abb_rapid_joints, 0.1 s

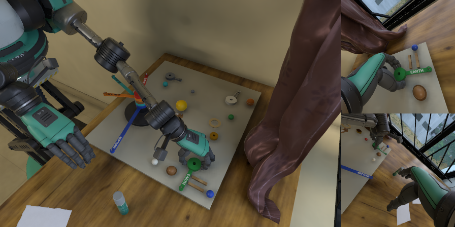R joints 54 37 -37 132 35 -109 54, 461 -119 172, 0 0 -100, 100 0 0, 96, tips 15 -12 123, 21 106 124, 4 106 125, -13 107 122, -28 104 102. L joints 71 1 -47 46 10 -72 56, 722 74 24, 0 1 -100, -93 -36 0, 44, tips 15 -17 124, 24 -75 125, 6 -76 125, -10 -40 66, -21 -39 60. Torso joints 190. Base. Camera 835 -269 641, -34 58 -74, 86 50 0
T_ROB_R: MoveAbsJ [53.7,36.8,-37.4,132.4,34.6,-109.0,54.1], vmax, fine, tool0;
T_ROB_R: g_MoveTo 96.0;
T_ROB_R: Set_thumb [14.9,-12.0,123.1];
T_ROB_R: Set_index [21.1,105.6,124.2];
T_ROB_R: Set_middle [3.9,106.3,125.3];
T_ROB_R: Set_ring [-12.6,106.7,121.6];
T_ROB_R: Set_little [-28.1,104.4,102.2];
T_ROB_L: MoveAbsJ [71.4,0.8,-47.2,46.0,9.9,-72.4,55.8], vmax, fine, tool0;
T_ROB_L: g_MoveTo 43.7;
T_ROB_L: Set_thumb [14.7,-16.5,124.3];
T_ROB_L: Set_index [23.5,-74.9,125.4];
T_ROB_L: Set_middle [5.9,-75.6,124.9];
T_ROB_L: Set_ring [-10.2,-40.0,65.9];
T_ROB_L: Set_little [-21.1,-39.3,59.6];
Set_torso [189.9];
Set_base [0.0,0.0,0.0];

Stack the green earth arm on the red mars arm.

T_ROB_R: MoveAbsJ [53.8,36.8,-37.4,132.3,34.6,-109.0,54.1], vmax, fine, tool0;
T_ROB_L: MoveAbsJ [71.4,0.8,-47.3,45.7,9.9,-72.2,55.8], vmax, fine, tool0;
T_ROB_L: g_MoveTo 25.3;
T_ROB_L: Set_thumb [14.8,-21.2,124.4];
T_ROB_L: Set_index [23.5,-69.3,125.4];
T_ROB_L: Set_middle [5.8,-70.9,124.9];
T_ROB_L: Set_ring [-10.3,-40.0,66.1];
T_ROB_L: Set_little [-21.5,-39.3,58.9];
Set_base [-0.2,0.0,0.0];
